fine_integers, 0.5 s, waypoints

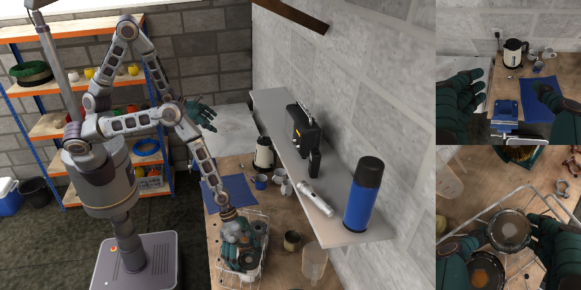R 769 -600 988, 27 -43 -86, -86 -52 0, 101, tips 0 -64 232, 37 58 234, 0 65 235, -37 57 234. L 695 252 1279, 72 4 -69, 4 -100 -1, 126, tips 0 78 232, 37 -75 234, 0 -76 234, -37 -76 234. Camera 623 -1464 2273, 5 82 -56, 99 -11 -7
76892,-59963,98801,24424,-13776,6702,10094,0,-6382,23174,3685,5797,23426,0,6542,23477,-3685,5716,23421,69514,25173,127892,-28629,-517,-12207,12563,0,7836,23182,3685,-7537,23444,0,-7557,23443,-3685,-7593,23428

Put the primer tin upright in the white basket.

76851,-59949,98677,24421,-13775,6699,11914,0,-7356,23174,3685,7000,23425,0,7328,23476,-3685,6947,23417,69529,25160,127897,-28640,-523,-12206,12612,0,7950,23158,3685,-7569,23445,0,-7591,23465,-3685,-7616,23429
